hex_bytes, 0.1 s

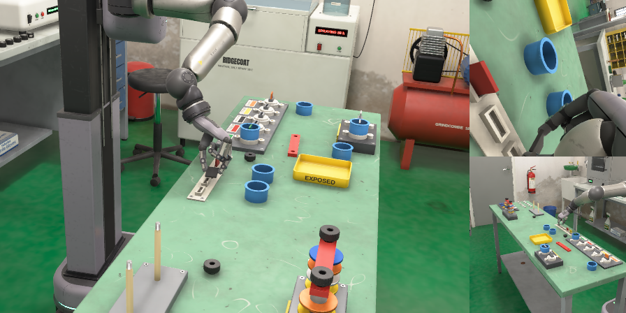R -12 537 1155, -8 93 -35, 97 0 -23, 13, tips 13 21 104, 13 55 105, 5 38 53, -8 36 47. Base. Camera 576, 3 40 92, 100 -6 0

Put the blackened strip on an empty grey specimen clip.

80B82B7F87FC966801FFF800800800800800800800800800800800800800800800
